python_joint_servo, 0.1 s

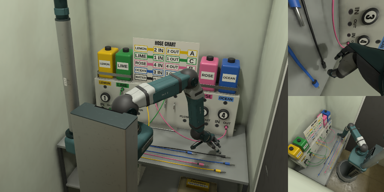R joints 31 74 95 -43 -60, 573 -333 59, 14 -69 -71, 97 23 -3, 27, tips 15 18 124, 15 76 125, 7 43 74. Torso joints 820. Base. Camera -816 -519 1072, 80 39 -45, 45 -89 1
arm.servo_j([0.541, 1.287, 1.667, -0.758, -1.055])
arm.gripper.move(0.027)
arm.move_thumb(0.015, 0.018, 0.124)
arm.move_index(0.015, 0.076, 0.125)
arm.move_middle(0.007, 0.043, 0.074)
torso.move(0.820)
base.move(0.000, 0.000, 0.000)

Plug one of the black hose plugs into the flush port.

arm.servo_j([0.563, 1.342, 1.599, -0.759, -1.025])
arm.move_index(0.016, 0.075, 0.125)
arm.move_middle(0.007, 0.043, 0.073)
